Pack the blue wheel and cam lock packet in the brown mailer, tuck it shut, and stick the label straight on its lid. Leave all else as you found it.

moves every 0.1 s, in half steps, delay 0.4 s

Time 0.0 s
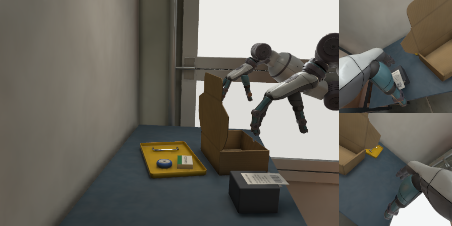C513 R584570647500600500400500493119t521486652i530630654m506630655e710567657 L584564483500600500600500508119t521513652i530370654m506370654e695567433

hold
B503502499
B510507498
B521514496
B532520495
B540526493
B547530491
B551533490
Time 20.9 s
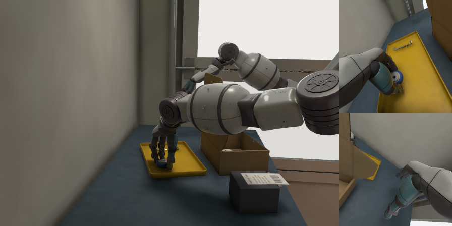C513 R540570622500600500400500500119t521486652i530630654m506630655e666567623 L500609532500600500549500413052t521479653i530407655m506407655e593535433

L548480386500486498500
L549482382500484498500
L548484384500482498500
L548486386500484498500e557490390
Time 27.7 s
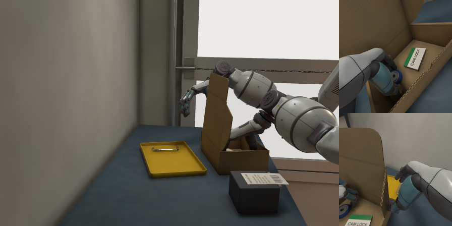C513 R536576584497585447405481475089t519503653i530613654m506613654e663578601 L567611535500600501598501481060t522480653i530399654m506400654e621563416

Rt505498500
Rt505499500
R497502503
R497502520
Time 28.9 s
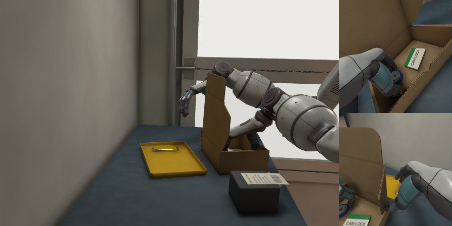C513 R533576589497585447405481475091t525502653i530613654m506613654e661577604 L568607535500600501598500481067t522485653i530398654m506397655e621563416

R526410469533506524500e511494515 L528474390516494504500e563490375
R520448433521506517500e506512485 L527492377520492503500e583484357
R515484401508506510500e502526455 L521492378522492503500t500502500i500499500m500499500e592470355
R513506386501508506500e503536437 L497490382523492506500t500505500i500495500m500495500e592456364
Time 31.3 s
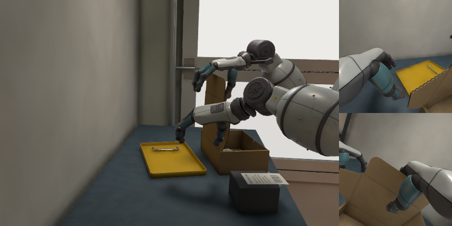C513 R542549550460591490412459478090t521503653i530613654m506613654e668586586 L528578498482584550598518505090t521498653i530387655m506387655e633550379

hold
hold
hold
R490510498500500498500
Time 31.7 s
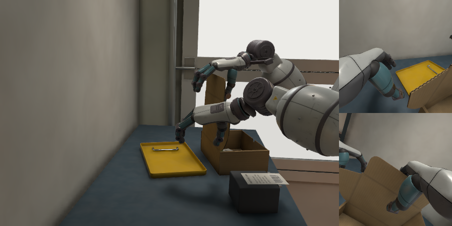C513 R542550551460591490412458478090t521503653i530613654m506613654e668586586 L528578498482584550598518505090t521498653i530387655m506387655e633550379

R482520496
R479526495499500504500
R482526496497500514500
R490516498495500521500
R500504500494500525500
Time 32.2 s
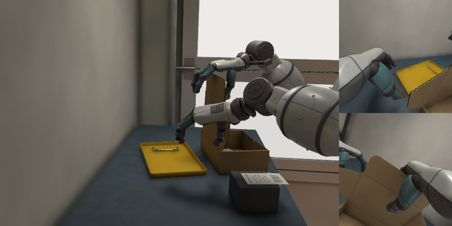C513 R541551550460591490411459478090t521503653i530613654m506613654e668586586 L528578498482584550598518505090t521498653i530387655m506387655e633550379

R504502501493500527500
R508504500493500529500
R512506501493500529500
R518512502493500529500 L500500502
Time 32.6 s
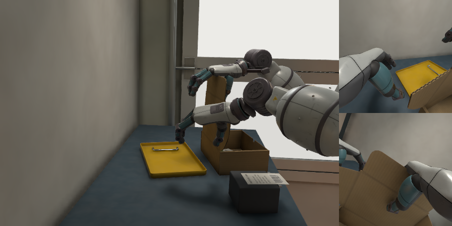C513 R537554549451586488416450479090t521503653i530613654m506613654e673587584 L528578498482584550598518505090t521498653i530387655m506387655e633550379

R524520504494502525500t501501501
R528530505495502521500t502502501
R522540503495500521500
R514552501495498521500
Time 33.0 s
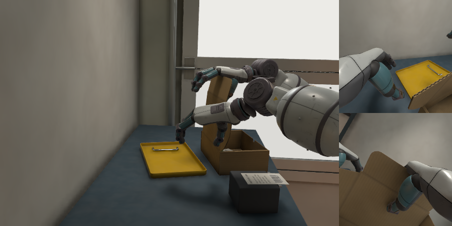C513 R539553549436575484427434482091t520501653i530613654m506613654e685590582 L528578498482584551598518505090t521498653i530387655m506387655e633550379

R504554499494500523500t500499500
R498546500494500525500t499499500
R494538499494500523500
R492530498496500518500
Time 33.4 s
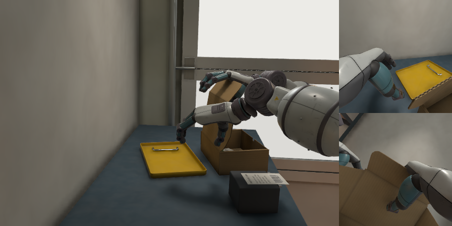C513 R545556550426565482436424485089t522503653i530613654m506613654e700590582 L529578498482584551598518505090t521498653i530387655m506387655e633550379

R492524498497500512500
R496524499
hold
R498510500i500498501
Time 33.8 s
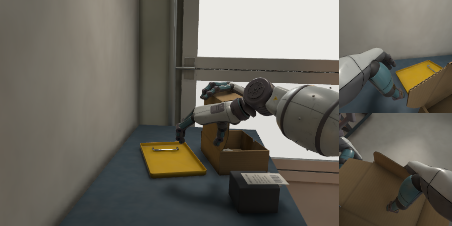C513 R545564550417553480449415488090t521502654i530613654m506613654e709588586 L528578498482584550598518505090t521498653i530387655m506387655e633550379

Ri500496501
Ri500495501
Ri500494501 L500500502
R498512500i500493501 L511500507
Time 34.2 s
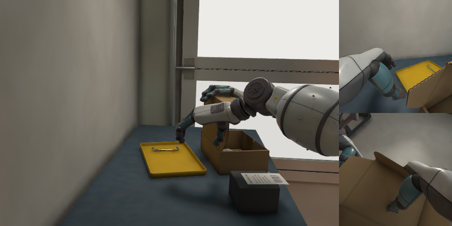C513 R544566550416550480452413488092t521502653i530616654m506613654e710587589 L528578498482584550598518505090t521498653i530387655m506387655e633550379

R498516500 L523498514498500500500
R498516500i500492502 L537498517e506504499
Ri500491502 L544498521
Ri500490502 L546502523
Ri500488502 L544504531
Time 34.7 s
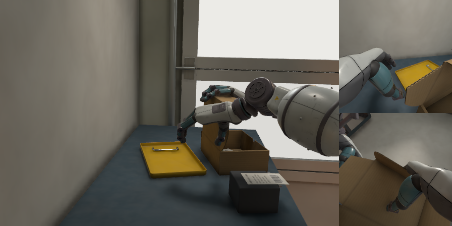C513 R544566550416549479452413488092t521502653i530617654m506613654e710587589 L530578499482584550598518505090t521498653i530387655m506387655e633551379

L536504539
Ri500487502 L528502548
Ri500487501 L516502553500500498500t503502500e485520538
Ri500486501 L505502557e480518542
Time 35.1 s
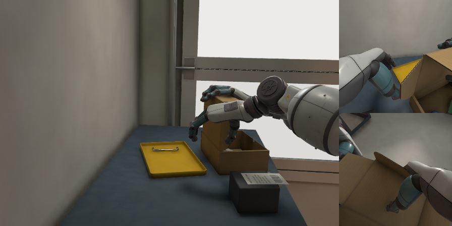C513 R545566550415549479452413489093t521502653i530618654m506613654e710587589 L539578503482585550598518505089t521497653i530387655m506387655e636553379

L497502549e480516540
Ri501487501 L493500539t505500500
L494500523
Lt505500500
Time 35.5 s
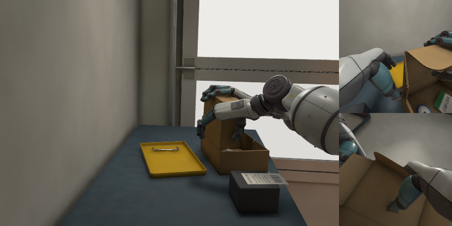C513 R545566550415549479452413489091t521502653i530615654m506613654e710587589 L545578513482585550598517505090t519498653i530387655m506387655e636557385

Ri500488502
Lt505501500
L496500499t505501500
L500500482
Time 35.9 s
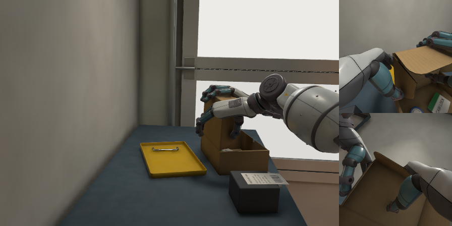C513 R545566550415549479452413489090t521502653i530613654m506613654e710588589 L545578520483585550598517505090t520497653i530387655m506387655e632560392

R496514499503500497500 L502498459500500500500t505501500
R496498499506498485500i499487501 L496492437497500503500
R498478500509498469500 L490486430496502507500e518466441
R498456501512498460500e440506492 L491482451491504512500t500500501e509468455
R497436505513498454500i500496500e407490546 L497474479488506518500t497499500
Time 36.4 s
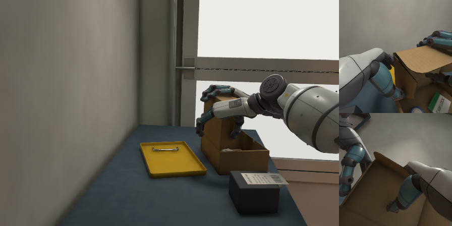C513 R544566550415549479452413489091t521502653i530614655m506613654e710588588 L545579518482585550598518505090t522497653i530387655m506387655e633560391

R499436539512496458500i500506500e400464608 L502472499485506519500t496499500
R499444580510492467500i500510499e422438646 L503470503485506519500
R501456607506486475500i500510499e452420659 L507472504485506519500
R499458617505484481500e472408654 L506470501487506521500
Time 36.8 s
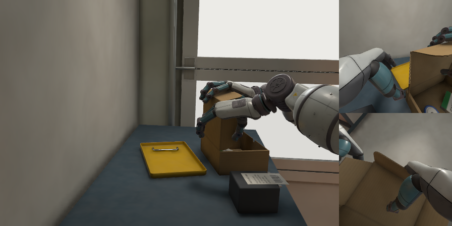C513 R545562549426565481437424484085t521502653i529602656m506613654e704589585 L544575505478585547597523503091t525498653i530387655m506387655e637554380

R491468617500482482500e481402639 L506476499487506520500
R476472616496478483500e477402620 L504480499490504514500
R451488610484474482500e454430571 L502490500494502509500
R427510598470472478500e428460528 L500498500
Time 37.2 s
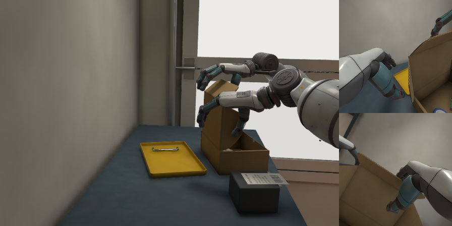C513 R545550563446582484422443475089t521502654i530611655m506613654e688578612 L544569505468586539593537495090t522497653i530387655m506387655e636552378

R434542560469476484500
R463572518480486491500
R491584487491494496500
R503568480
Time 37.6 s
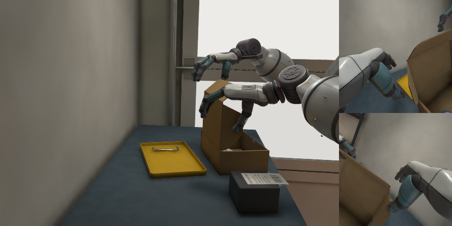C513 R541544587460588473420452464090t521502654i530613655m506613654e682559636 L545564505459585534588547489090t521497653i530387655m506387655e635551378

R503542486
R501522494
hold
hold
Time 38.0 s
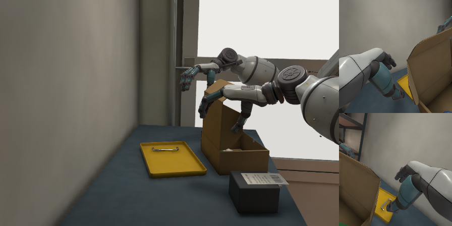C513 R532557593472584454420453462090t521502654i530613655m506613654e673561633 L544564505459585534588547489090t521497653i530387655m506387655e635551378

L500502500
R502500499
R502500499
R502500499
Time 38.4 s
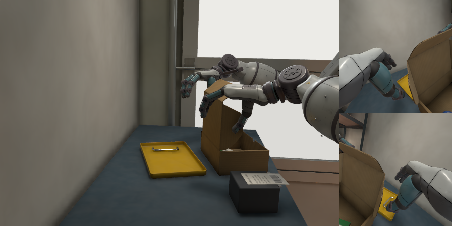C513 R533562592471584455420453462090t521502654i530613655m506613654e675563630 L545564505459585534588547489090t521497653i530387655m506387655e636551378

hold
hold
R506500493 L504502509500502500500
R510500484 L509502521500504500500
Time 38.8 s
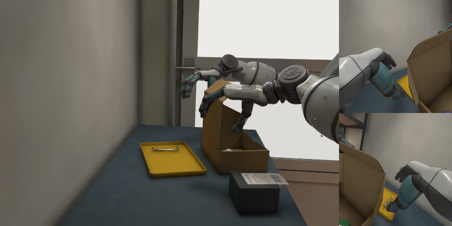C513 R533562592471585455420453462090t521502654i530613655m506613654e675563630 L545564505459585534588547489090t521497653i530387655m506387655e635551378

R516502475500498500500 L511500531500504500500
R522502470500496500500 L512500536500504500500
R526502469500494500500 L515502539500506500500
R526502469500490500500 L516502537500510500500
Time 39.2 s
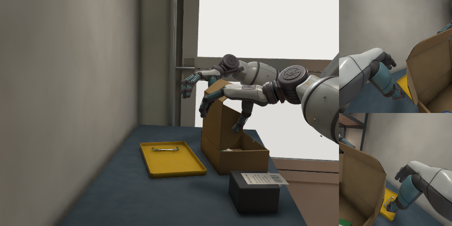C513 R534562590472585455420453462090t521502654i530613655m506613654e675563631 L545564506459585534588547488090t521497653i530387655m506387655e635551378

R524500467500486500500 L513500538500512500500e483496512
R521500466500484500500t501500500 L509500539500516500500e479490509
R519500465500480502500t502501500 L507500541500520502500e478486505
R519502465499476504500 L508504537499522504500t502500500
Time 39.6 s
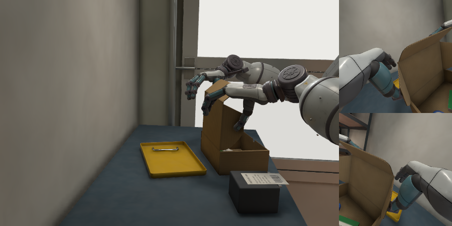C513 R538562584473585454422453459090t520502653i530613655m506613654e678564630 L548564514461585536587547484090t521497653i530387655m506387655e634554382

R526508475500478510500t503501500 L518506529497522512500
R536512488500482518500 L532512520496518518500
R544516496501486523500 L540516514492514523500t503500501
R543518500500490525500t504501500 L540518512490512524500
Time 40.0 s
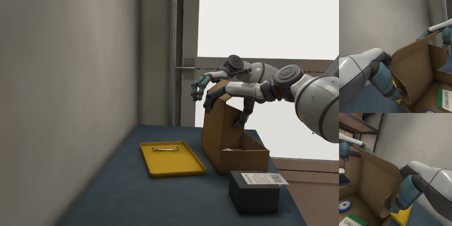C513 R543562577478585451428452449090t520502653i530613655m506613654e678564630 L550564522465585540584548473090t520497653i530387655m506387655e630552385

R538524503502492525500 L537522509490508524500t503500501
R534530506502496525500 L534528506491502522500t503500500e536528503
R533532510502498525500 L533532502490500524500t502501500i500501500e542532504
R531532509502500527500 L531532499490498526500t500498500i500503500m500502500e548536505
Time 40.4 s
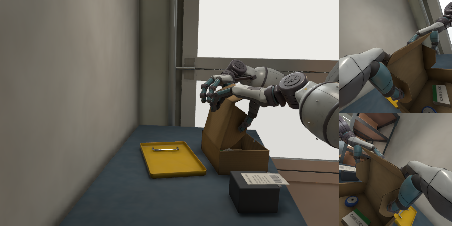C513 R550565575472582449443444440090t520503653i530613655m506613654e683567627 L556567526458582540572556460090t520497653i530387655m506387655e631553383

R524530510502502525500t501499500 L527530498492498523500t500494501i500506501m500503500
R517524508501502521500t501498500m500501500 L519524498493498519500t500493501
R509526504499502512500t501494500i501504500m500504500 L513522497496498518500t501495500i500504500
R506530501496502507500t500493500i501506500m500505500 L511522496497498520500t501499500i499502500
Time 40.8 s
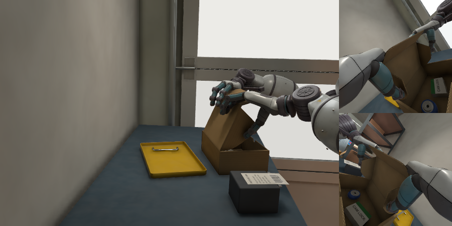C513 R557570576458576450457435438089t523504653i530614654m506613654e694572621 L563572527445576535560565453090t522497654i530387655m506387655e639558383

R504532501494500507500t500493500 L509522496497498520500
R504530499495500505500i500503500 L507516496498498516500t501501500i499500500
R500520500497500503500 L505492489501496496500t500499500i501500500
R498514500i499500500 L504470482502494474500t500499500i501500500
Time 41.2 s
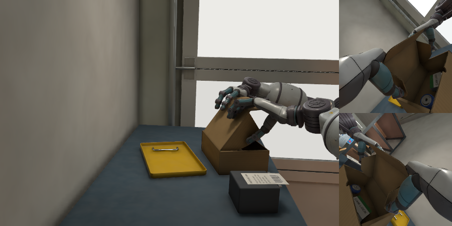C513 R560575578448570451465430438095t523500653i530616654m506615654e702577613 L568576527435569532550571451083t521493654i530390655m506389655e647564384

R496512499500500500500t501494499i499498501 L506446475502492455500t500502500i501497500m500497500e435452478
Rt501493499i500497501 L511434472500488447500t500502499i500501500m500502500e421448485
L525418479496478448500t500498499i499504500m500505500e418468524
Rt501492499i500496501 L537412492491468453500t500494500m500505500e416496575
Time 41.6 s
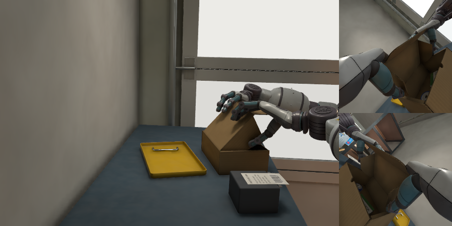C513 R562579578445566449468427440099t522500654i530622654m506618654e705580608 L570576525432566530549572451084t521494654i530390655m506390655e654568385

Rt501491498i500496500 L539420518488464462500t500495500i500505500m500505500e404508619
L534434539487462470500t500495500i500504500m500504500e402514653
Ri500497500 L520462564490462481500e421522676
Rt501490498 L507488592494462490500e447526687
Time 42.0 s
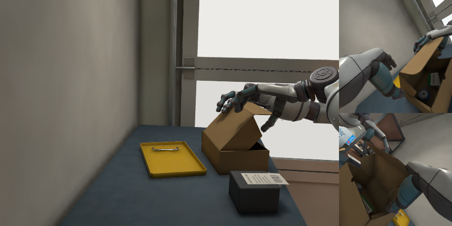C513 R562579578445567449468427439098t521500654i530620655m506618654e705580608 L575562519456587523577550460081t521494653i530392655m506392655e640559383

R496510499t501490498 L498508611495462495500t500501500e466522685
Rt501489498 L497508616497464497500t500499500m500499500e482512679
Rt501489499 L496510604499468498500m500500499e530534668
Rt501489499 L496510583499474498500e577556652
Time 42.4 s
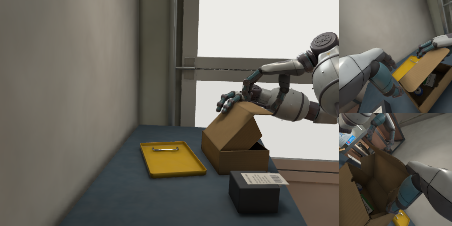C513 R562579578445566449468427440097t521500653i530618654m506618654e705580608 L581552528469595508593532481071t521488653i530397655m506396655e623562411

L498508551498484500500e570544603
Rt501487498 L499502522500492502500m500500501
Rt501487497i500500501 Lm500500501
Rt501486497
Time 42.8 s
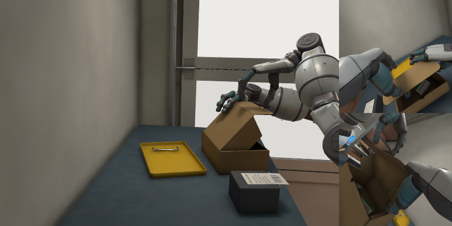C513 R561578578445566449468427440097t522500654i530617655m506618654e705580608 L581554549471596499596529503071t522488653i530397655m506396654e621567448

Rt500492498i500498500m500499500
Rt500500501i500495500m500498500
Rt500505501i500494500m500497500
Rt500502500i500497500m500498500 L495500505
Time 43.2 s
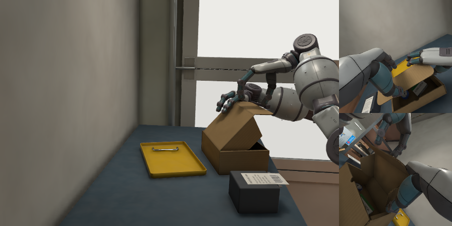C513 R561578578445566449468427440098t522500654i530618655m506618654e705580608 L581554554471596497595529508070t522487653i530397655m506397655e630573461

hold
Rt500498499m500501500
Rt500497500i500500501
Rt500496500i500501500
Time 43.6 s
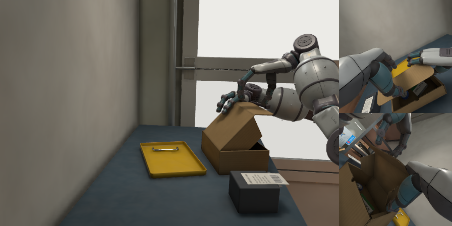C513 R562579578445567449468427439092t521503655i530614655m506616654e705580608 L582554554471596497595529508070t522487653i530397655m506397655e630573461

R494510501t500495500m500501500 L496504501
R493516502 L487508501500502498500e492496490
R495524503t499494499 L480516499501504494500e486494482
L480528497e494500480
R494522501t499493499 L486542499e509510481
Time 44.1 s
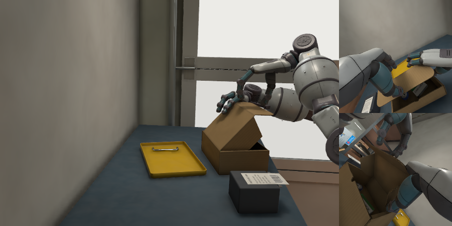C513 R562579578445566449468427440094t522502654i530616655m506616654e705580608 L581554554471596497595529508070t522487653i530397655m506397655e630573462

Rt500491499 L493546502e516514483
L497546503e518514484
Ri500499500m500501500 L500548502e519514482
Rt500488498 L498548501e517512481
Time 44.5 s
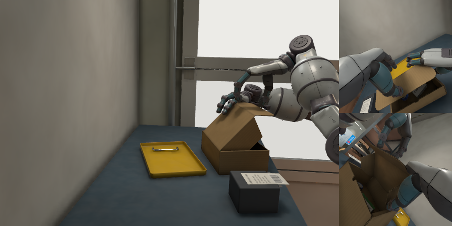C513 R562580578445567450468427439091t521506655i530617654m506617654e705580608 L579557554473596498596527507070t522487653i530397655m506397655e628572459

L490546500501500504500e513510479
L478542499500500508500t500501500e508506475
Rt499487498i500502500m500501500 L470542497499500504500e505504479
Rt499485497 L466538498500500498500e501500486
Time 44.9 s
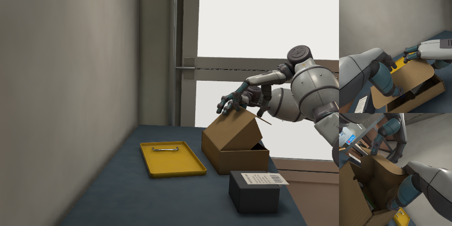C513 R562580578445567450468428439088t522508655i530617654m506617654e705580608 L579566554473596498596527506070t521487653i530397655m506397655e632575455

Rt499483497 L469534499501500494500
Rt499481497 L474526498
Rt499480497 L484516498500500498500
Rt499478496 Lt501495501
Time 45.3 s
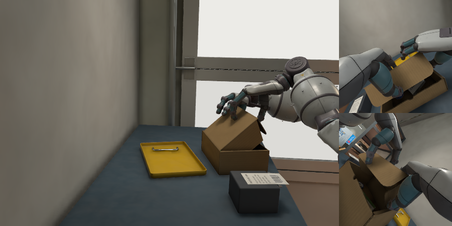C513 R562581578445567450468428439088t522508655i530617654m506618654e705580608 L575575554470595498595530506071t521488653i530397655m506397655e634576451

Rt499477496 L492508500
Rt499476495 Lt501492501
Rt499475495 Lt501491500
R495518505t500474494 L494514501t500490500
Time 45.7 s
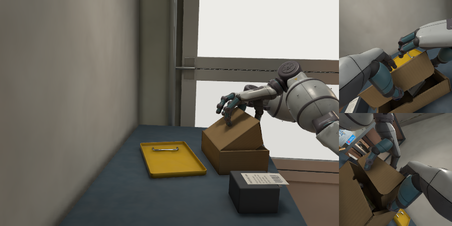C513 R562580578445567450468427439091t522507654i530618654m506618654e705580607 L571579553474597499596526506075t521492653i530397655m506397655e634576450

R494520507t500474494 L493522502t500489500
Rt500473494 L493528502499500504500t500489500
L494528501498500508500t500494500i500502500m500502500
Rt501472493 L496532501498498510500t501492500i500504500
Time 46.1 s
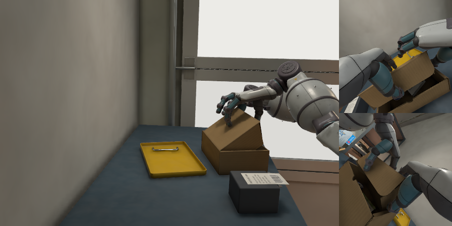C513 R562580578445566449468427439093t521505654i530618654m506618654e705580607 L571579553474597499596526506075t522492653i530397655m506397655e634577450

L500532502t500495500i500503500
Rt502474493 L503528503499500496500t500498500i500501500m500501500
Rt502476494 L510526502500500484500t501500500i500499500m500500501e505504503
Rt503478495 L512518503500500475500m500500501
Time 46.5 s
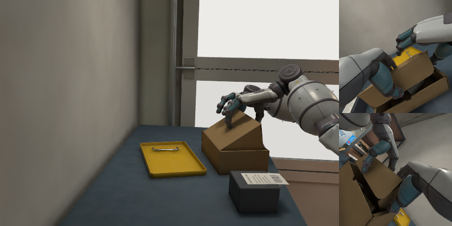C513 R562580577445566449468427439093t521504654i530618654m506618654e705580607 L572582553472596499596528506075t521491653i530397655m506396655e636577449

R494516507t503478495i500501500m500501500 L510514502500500473500t500498500m500502500
R496500516499502496500t503474495i500505500m500505500 L510518502501500469500t500497500m500501500
R500486525502504490500 L507522504501500469500t500493500i500505500m500504499
R515498541511508478500 L505520503502500476500t500493500i500506500m500506500
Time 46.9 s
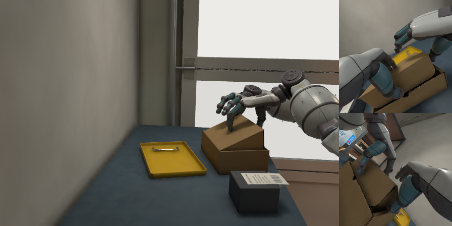C513 R561580578445567450468427439092t521505653i530618654m506618654e705580607 L574585553472596499596528507079t521494653i530396654m506394654e637578449

R532524549519512463500 L505518503501500480500t500493500i500507500
R547546536522516458500t498500501 L505516503501500480500t500493500i500508500m500506500
R553558519524516459500t497511504 L506520501501502480500t500494500
R549556510521514464500t497512504 L508526500502502482500t500497500i500506500m500506500
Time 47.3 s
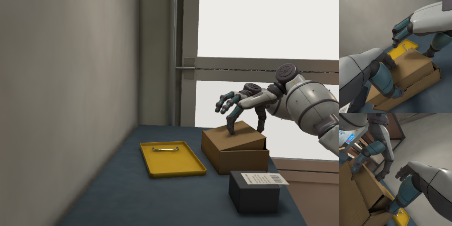C513 R561579580447569451465429439101t525500653i530622654m506622655e705579610 L577587554489599499599511507079t522490653i530393654m506389654e638579452

R535544506517510473500t498507502 L508526502t500502500i500502500
R519524505510506486500t499502501 L504514501t499508500i500496500m500500501
L504516501499500494500i501495500
R500502502500500498500 Lt500505500
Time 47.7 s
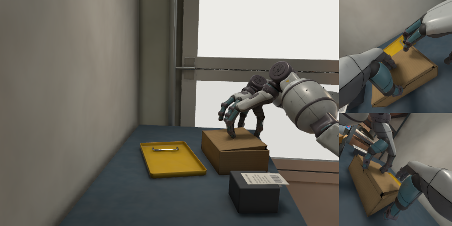C513 R571588588465588468441452435116t523486651i530623654m506623654e713568625 L577589554500600500600500507069t522483653i529395654m506392654e639579455

Li501495500
Li501495501m500501502
hold
R500502500 Li500494501
